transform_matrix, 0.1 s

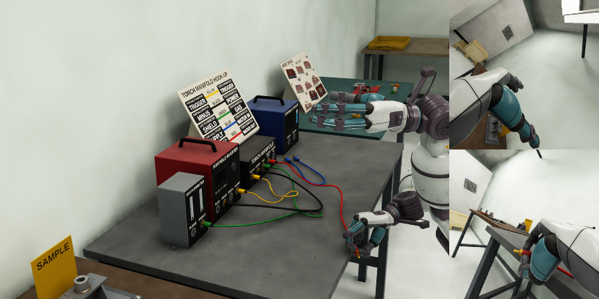R 587 101 0, 52 46 -73, 70 27 66, 1, tips 24 41 133, 27 71 135, 9 54 87. L 693 376 547, 95 -31 10, -31 -95 -2, 119, tips 21 14 152, 30 -130 154, 6 -130 154. Base. Camera 771 1508 881, 13 -92 -36, -99 -12 -4
right matrix: -0.499 0.696 0.515 0.587 0.848 0.271 0.455 0.101 0.177 0.664 -0.726 0.000; gripper: 0.001; thumb: 0.024 0.041 0.133; index: 0.027 0.071 0.135; middle: 0.009 0.054 0.087
left matrix: -0.098 -0.309 0.946 0.693 0.012 -0.951 -0.310 0.376 0.995 -0.019 0.097 0.547; gripper: 0.119; thumb: 0.021 0.014 0.152; index: 0.030 -0.130 0.154; middle: 0.006 -0.130 0.154
base: 0.000 0.000 0.000

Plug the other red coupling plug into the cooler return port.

right matrix: -0.500 0.696 0.515 0.589 0.848 0.272 0.455 0.096 0.177 0.664 -0.727 0.025; gripper: 0.000; thumb: 0.025 0.053 0.129; index: 0.029 0.060 0.130; middle: 0.009 0.054 0.083
left matrix: -0.098 -0.310 0.946 0.693 0.011 -0.951 -0.310 0.376 0.995 -0.019 0.096 0.547; thumb: 0.021 0.013 0.152
